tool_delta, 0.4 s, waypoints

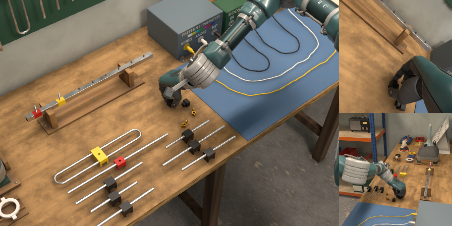R 2 1072 973, -1 100 0, -67 -1 74, 5, tips 15 34 124, 15 64 125, 6 44 73, -10 40 65, -21 39 59. Base. Camera 1086, 0 76 65, 100 0 0

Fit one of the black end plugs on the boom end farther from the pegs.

R500501473500500500495t501512496i502489497m500500496r500500496l501501495 B500500500
